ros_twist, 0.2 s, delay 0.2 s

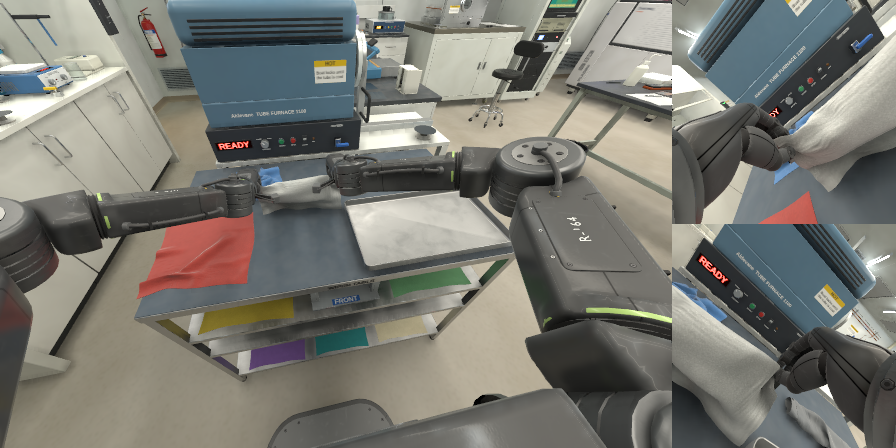R 692 -110 118, 48 2 -88, 88 3 48, 0, tips 13 37 102, 17 49 105, 3 47 105, -10 44 102, -24 46 92. L 693 109 99, 47 0 -88, -88 0 -47, 1, tips 14 -35 102, 18 -49 105, 3 -49 105, -10 -45 102, -23 -47 92. Base. Camera 134 -15 504, 68 -13 -72, -19 -98 0

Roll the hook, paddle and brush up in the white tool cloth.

right_twist: {linear: {x: -0.045, y: 0.001, z: -0.010}, angular: {x: 0.00, y: 0.02, z: 0.00}}
right_gripper: {position: 0.000}
right_thumb: {thumb_x: 0.000, thumb_y: 0.000, thumb_z: 0.000}
right_index: {index_x: 0.000, index_y: 0.000, index_z: 0.000}
right_middle: {middle_x: 0.000, middle_y: 0.000, middle_z: 0.000}
right_ring: {ring_x: 0.000, ring_y: 0.000, ring_z: 0.000}
right_little: {little_x: 0.000, little_y: 0.000, little_z: 0.000}
left_twist: {linear: {x: -0.047, y: -0.001, z: -0.012}, angular: {x: 0.01, y: 0.02, z: 0.00}}
left_gripper: {position: 0.000}
left_thumb: {thumb_x: 0.000, thumb_y: 0.000, thumb_z: 0.000}
left_index: {index_x: 0.000, index_y: 0.000, index_z: 0.000}
left_middle: {middle_x: 0.000, middle_y: 0.000, middle_z: 0.000}
left_ring: {ring_x: 0.000, ring_y: 0.000, ring_z: 0.000}
left_little: {little_x: 0.000, little_y: 0.000, little_z: 0.000}
cmd_vel: {linear: {x: 0.000, y: 0.000}, angular: {z: 0.00}}
